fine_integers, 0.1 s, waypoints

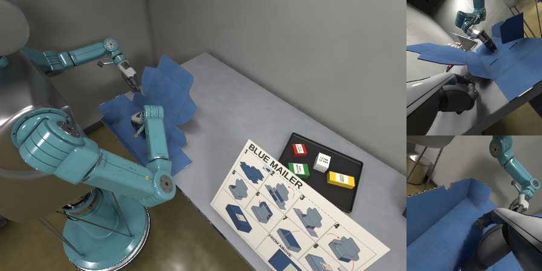R 357 -12 795, 1 3 -100, 0 100 3, 96, tips 15 -12 123, 22 106 124, 4 106 125. L 490 261 798, 2 -21 -98, -13 97 -21, 0, tips 33 -78 95, 29 -110 121, 5 -40 64. Base. Camera 98 -679 1622, 42 45 -79, 74 -68 1
35723,-1218,79513,29,31339,456,9600,1517,-1241,12295,2162,10609,12365,419,10625,12526,48989,26129,79773,-2004,31064,-3311,0,3269,-7838,9458,2870,-10990,12110,528,-3993,6368,0,0,0

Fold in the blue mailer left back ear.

35680,-1409,78603,151,31425,-70,9528,1532,-1186,12319,2155,10576,12368,306,10659,12546,44388,24178,80489,-2037,31035,-3251,0,3287,-7834,9508,2931,-11025,12100,528,-3995,6359,3,-9,-2
